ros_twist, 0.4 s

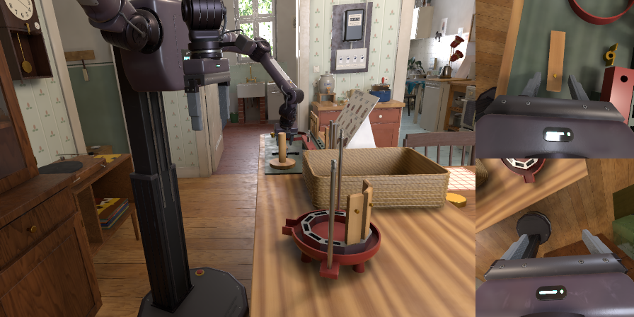R 392 -350 337, 0 0 -100, 0 -100 0, 110. L 297 535 38, -22 45 -87, 90 43 -1, 55. Base. Camera 704 -890 447, -41 86 -31, 91 41 -6

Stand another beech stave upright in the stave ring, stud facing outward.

right_twist: {linear: {x: 0.000, y: 0.000, z: 0.000}, angular: {x: 0.00, y: 0.00, z: 0.00}}
right_gripper: {position: 0.110}
left_twist: {linear: {x: 0.002, y: -0.001, z: -0.030}, angular: {x: 0.00, y: 0.00, z: 0.00}}
left_gripper: {position: 0.055}
cmd_vel: {linear: {x: 0.000, y: 0.000}, angular: {z: 0.000}}
